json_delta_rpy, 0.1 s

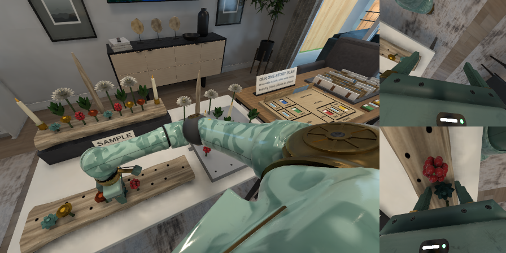R 438 -24 49, 0 1 -100, -95 33 0, 57. L 326 424 309, 0 0 -100, 0 100 0, 110. Base. Head -43 44. Camera 106 -56 607, 52 -49 -70, -68 -73 0

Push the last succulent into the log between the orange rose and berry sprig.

{"right": {"rotation": {"roll": 0.0, "pitch": 0.0, "yaw": -0.5}, "grip": 0.40}}
